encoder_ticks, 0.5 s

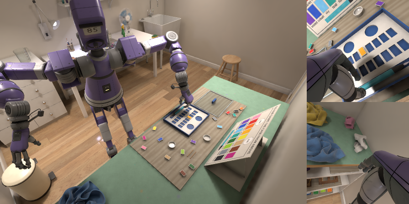R joints 85 116 -80 135 -122 52 -121, 312 -451 187, 0 0 -100, 91 -43 0, 96, tips 15 -12 123, 21 106 124, 4 106 125, -13 107 122. L joints 58 99 -71 119 62 -50 51, 305 442 60, -33 -4 -94, -89 -30 33, 10, tips 15 -29 125, 15 -64 125, 6 -44 74, -10 -40 66. Torso joints 493. Base. Camera 967 -173 854, -66 37 -65, 51 86 -3
3013,3372,1140,3581,655,2641,674,96,15,-12,123,21,106,124,4,106,125,-13,107,122,2703,3173,1241,3398,2756,1477,2631,10,15,-29,125,15,-64,125,6,-44,74,-10,-40,66,493,0,0,2048

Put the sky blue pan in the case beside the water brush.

3013,3372,1140,3581,655,2641,674,96,15,-12,123,21,106,124,4,106,125,-13,107,122,2730,3061,1296,3248,2723,1440,2681,21,15,-22,124,15,-72,125,6,-44,74,-10,-40,66,493,0,0,2048
